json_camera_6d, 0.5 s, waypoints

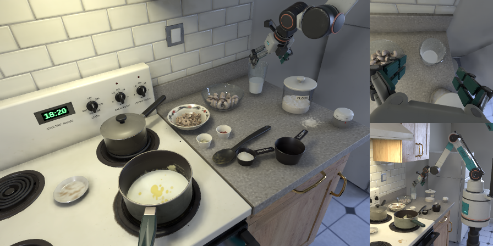R 344 -258 1048, -6 37 93, 97 -18 13, 120. Camera 589, -7 -82 -57
{"arm": {"position": [0.344, -0.258, 1.048], "rotation": [-0.216, -0.913, 0.347, 0.975, -0.180, 0.132], "gripper": 0.120}}

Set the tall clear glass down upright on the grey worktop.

{"arm": {"position": [0.356, -0.264, 0.991], "rotation": [-0.216, -0.913, 0.346, 0.975, -0.180, 0.133], "gripper": 0.120}}
